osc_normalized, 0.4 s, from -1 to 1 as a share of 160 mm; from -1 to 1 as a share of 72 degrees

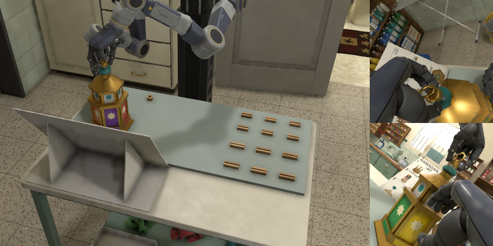R 491 -139 983, 56 41 -72, 58 42 69, 50, tips 14 15 124, 21 79 125, 4 79 125, -12 80 122, -27 82 109. L 585 -81 1116, 0 1 -100, -72 70 1, 23, tips 15 -28 124, 24 -66 125, 6 -66 125, -10 -43 56, -22 -41 51. Base. Camera 1598 583 1813, -73 -27 -63, -35 94 1

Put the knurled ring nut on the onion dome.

[0.000, 0.000, 0.000, 0.000, 0.000, 0.000, -0.04, 0.000, 0.000, 0.000, 0.000, 0.000, 0.000, 0.000, 0.000, 0.000, 0.000, 0.000, 0.000, 0.000, 0.000, 0.000, -0.002, 0.000, -0.001, 0.001, -0.003, 0.605, 0.42, 0.000, 0.000, 0.000, 0.001, -0.007, 0.001, 0.000, -0.006, 0.000, 0.001, 0.011, 0.016, -0.002, 0.006, 0.007, 0.000, 0.000, 0.000]
